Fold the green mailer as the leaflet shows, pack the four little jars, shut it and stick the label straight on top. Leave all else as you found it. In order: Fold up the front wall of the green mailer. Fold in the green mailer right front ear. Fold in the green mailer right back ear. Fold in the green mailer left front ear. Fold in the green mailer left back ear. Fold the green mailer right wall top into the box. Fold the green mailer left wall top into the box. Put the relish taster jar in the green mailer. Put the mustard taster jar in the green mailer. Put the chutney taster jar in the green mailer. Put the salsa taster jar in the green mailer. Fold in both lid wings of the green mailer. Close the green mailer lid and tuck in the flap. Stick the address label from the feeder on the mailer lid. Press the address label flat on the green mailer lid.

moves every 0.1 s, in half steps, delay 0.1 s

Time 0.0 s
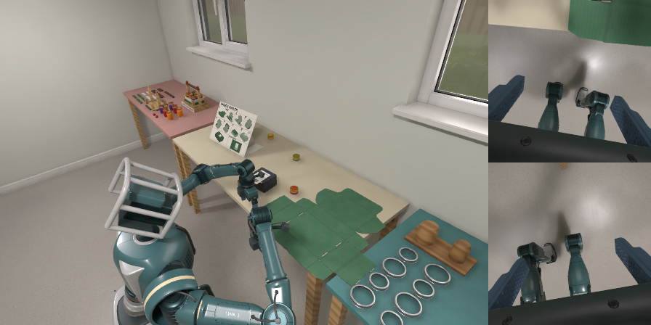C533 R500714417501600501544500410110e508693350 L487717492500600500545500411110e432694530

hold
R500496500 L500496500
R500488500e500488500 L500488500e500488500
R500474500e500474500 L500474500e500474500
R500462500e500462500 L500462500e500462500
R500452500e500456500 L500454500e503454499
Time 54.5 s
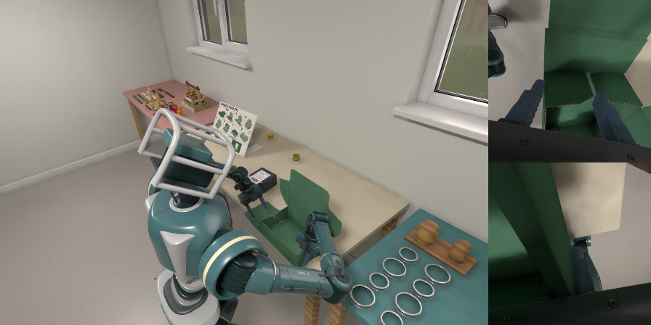C533 R541751438472594480558500418010e551691374 L496733498541588476582476552058e409672533

R493512489 L437514507478510457460
L451516510484506466462
L463518510487504473500
L467520506488506477500
L466520508490506480500
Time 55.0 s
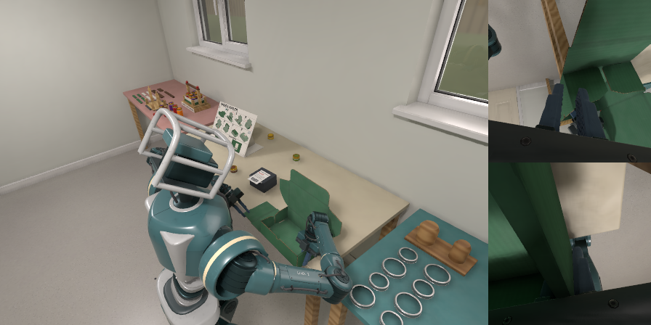C533 R541751437472594480558500419010e551691374 L482737500564566460575459552013e383664527

L465526512490504480492
L466558527493504483500
L468592540495502488500
L473612546496502492500
L476604543
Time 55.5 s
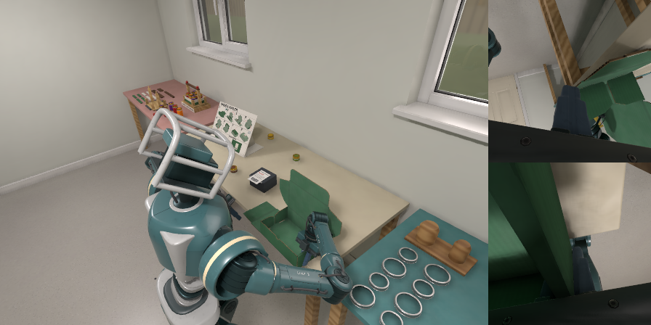C533 R541751437472594480558500419010e551691373 L473752507571554454570452553000e382668526

L486564525
L495524509
hold
hold
L502500501
hold
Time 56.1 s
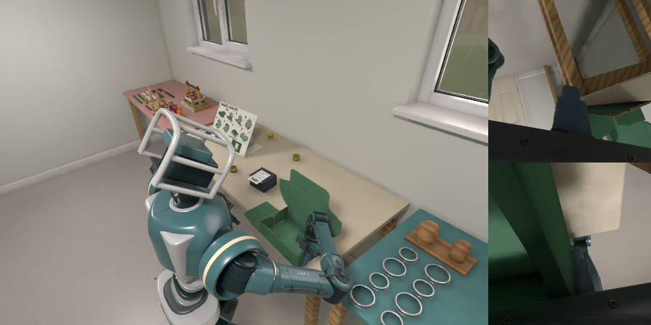C533 R541751437472594480558500418010e551691374 L470763511571553453570452552000e385677525

L531500516
L574500538500502500500
L577476541501504498500
L541440523501504498500
L511416504504510493500
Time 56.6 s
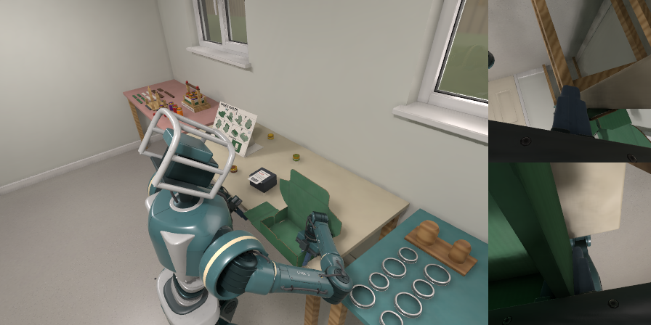C533 R541751437472594480558500418010e551691373 L482760518571552452571451551000e392681526

L509412490511520487510
L516420482516530484509
L519432479517536486516
L522444477516538490500
L522456476515538492519e527492513
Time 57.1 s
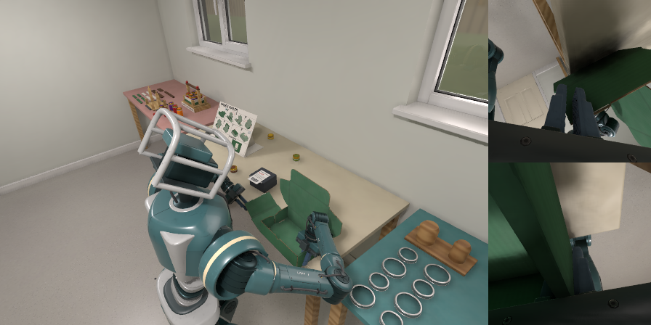C533 R541751437472594481557501418010e551691373 L485739514564551442574439528014e389673528

L524464472516538490500e532498512
L525468472516538490513
L526474470514538490500
L527478469514538490514
L528484463511538491500
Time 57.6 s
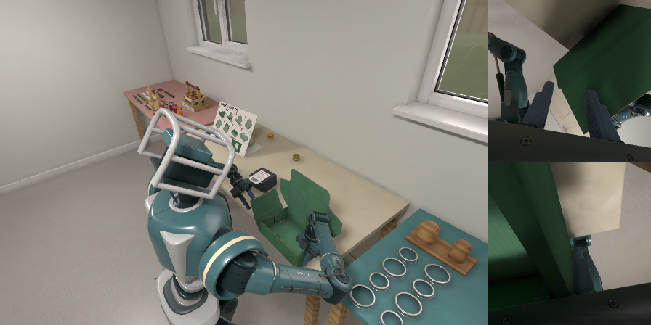C533 R541751437472594481558500418010e551691373 L491731507546555431572431493044e397673531

L532488460509536492516
L532494458506534494500
L535500456505530497512
L538504447504524501500
L542508440505516504497
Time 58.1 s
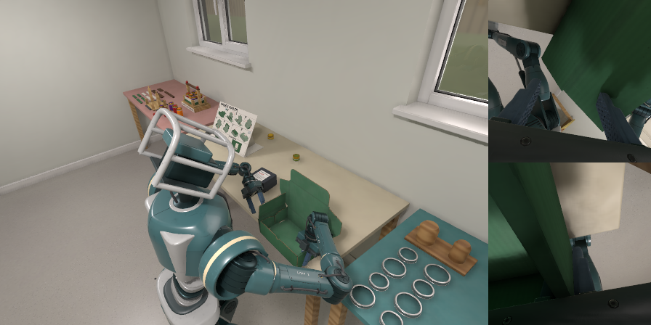C533 R541751437472594480558500418010e551691373 L499728496526558423562429467071e411678532

L539516441512514508500
L535522450521514515500
L524522464528514519500
L512522481533516521500
L505522491533516521500e564476495
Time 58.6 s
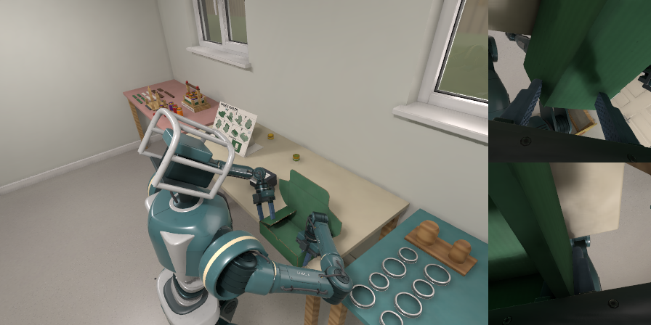C533 R541751437473594480558500419009e551691373 L507733484509572432564443449068e428679531

L503522497533516523493
L503522499533516523500
L500524500533516521489
L502526501533518521500
L502528501531518520486
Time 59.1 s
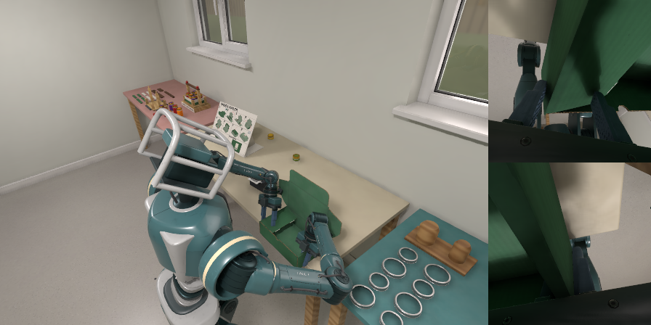C533 R541751437473594481558500419009e551691373 L507738484484589456563475427056e445674528

L499532504528516517500
L498536506523512514488
L498550506516508509500
L497566503505504504490
L494558505498502499487
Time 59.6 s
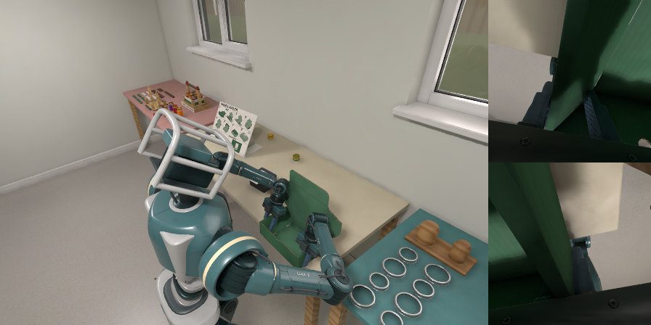C533 R542751437473594481558499418010e551691373 L507745486467592480556502417036e458673522

L494534505496500499482
L491516508501502503500
L488514513505502504490
L488512513506504506490
L488512513506502506490
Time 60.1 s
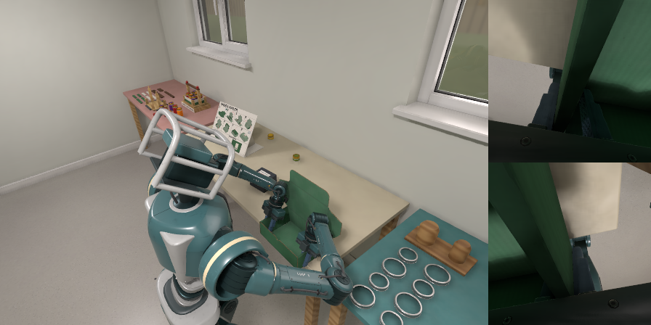C533 R541751437473594481557500418009e551691373 L506749487468592478556500417027e457675522

L489512509503500503500
L491510508498496499490
L492510506492494498490
L492508504489492495490
L494508505496496499490
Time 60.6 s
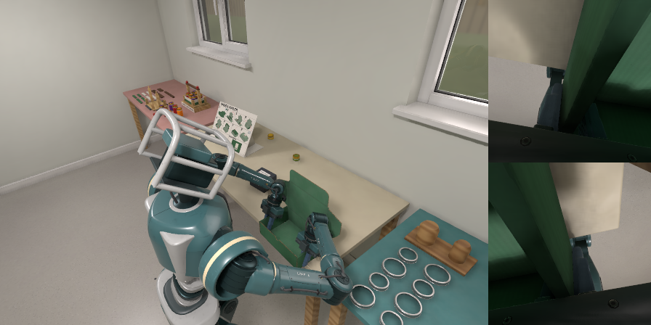C533 R541751437473594481557500418009e551691373 L505749488472592473557494418018e454676524

L495508503506502506491
L497508501515506511492
L497510501517508512492
L497510501513506511492
L498508499508504507493
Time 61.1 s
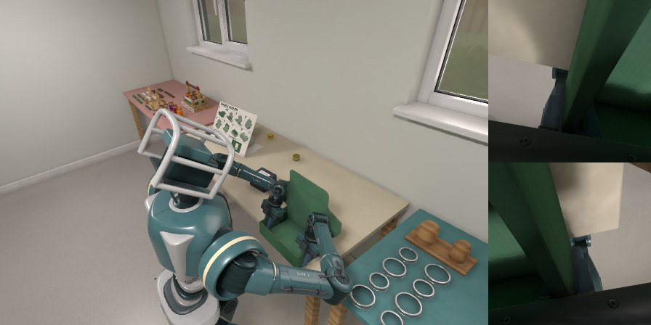C533 R541751437473594481557500418009e551691373 L505749489467592480555502417013e456675523

L499508497505502504493
L499508496503502503494
R493508496492498512507 L499508496505504504497
R493512496 L499514496505504504500
R492516498491500510500 L502522494
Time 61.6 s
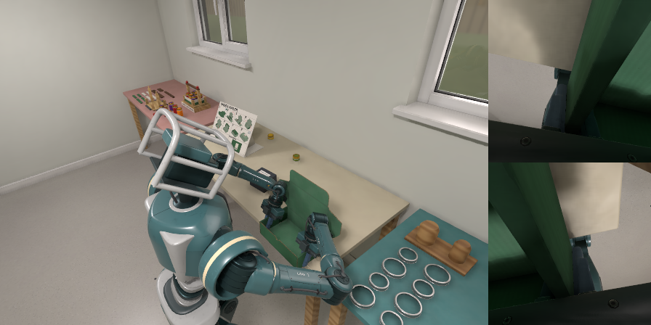C533 R541751437473594481557500418009e551691373 L504749489466592481556503417010e457675522

R490520497489500509500 L502528494501502503507
R490524499 L502536492
R488528498487498508500 L500536492
R487532500 L499538489498504508507
R487534500487498508500 L497540489
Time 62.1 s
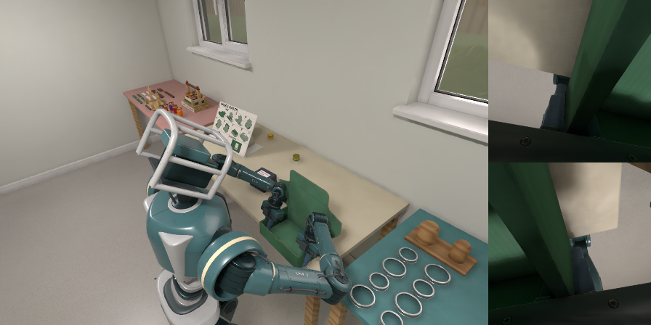C533 R541751437473594480557499418010e550691374 L505751489470594483556503417012e457676522

hold
R485534500
hold
hold
R485532500488496511490 L493530487493504517490
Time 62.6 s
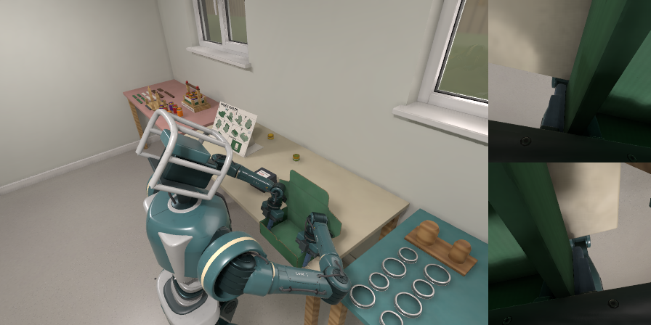C533 R541751437474595480556498417010e550691374 L506752490472595484556503417012e456676522

R489520496489498513500 L491518489489502513500
R493508496493500515500 L494508494486500512500
R509504505 L509504505488498513495
R529506520 L526506519491496514495
R544510528 L542510528495496511495
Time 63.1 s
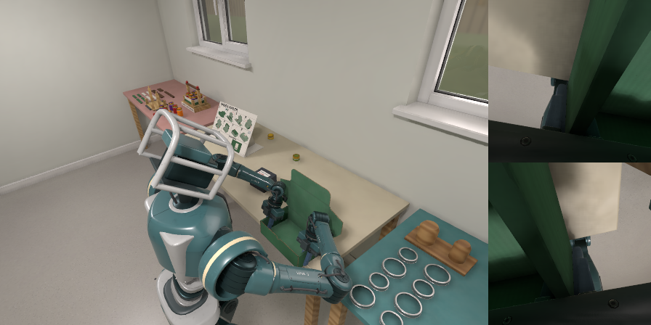C533 R543751438472594480557499418009e551691374 L507751491471594481555500417009e455676523

R547512531495502509500 L545512531
R547514531 L544512528
R545514529496500507500 L540512527
R528514519 L524514516493498508500
R510514507496502507500
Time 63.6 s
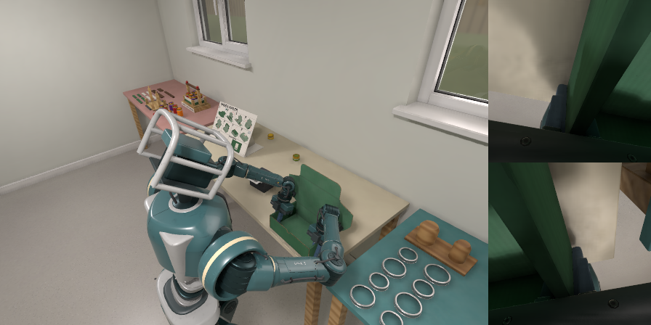C533 R555750446471593479558500418009e550688386 L519751498471594481557501418009e464676517

hold
L497512497
hold
R499512497496502507510 L497512497493498508510
R499514497496502507506 L497514497493498508506
R499514497495502509519 L496514499495500509516
